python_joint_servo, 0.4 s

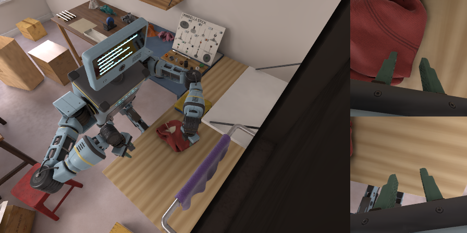R joints 120 61 -73 140 -86 89 -121, 377 -202 923, 14 17 -98, 35 -93 -11, 40. L joints 118 18 -88 80 -90 93 -44, 557 70 834, -7 1 -100, 96 -28 -7, 40. Torso joints 331. Base. Camera 862 -386 1854, -38 44 -81, 79 61 -4
right.servo_j([2.098, 1.061, -1.281, 2.437, -1.493, 1.557, -2.104])
right.gripper.move(0.040)
left.servo_j([2.062, 0.313, -1.531, 1.396, -1.579, 1.617, -0.768])
left.gripper.move(0.040)
torso.move(0.331)
base.move(0.000, 0.000, 0.000)

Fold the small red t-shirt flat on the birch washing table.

left.servo_j([2.038, 0.319, -1.544, 1.395, -1.606, 1.588, -0.776])
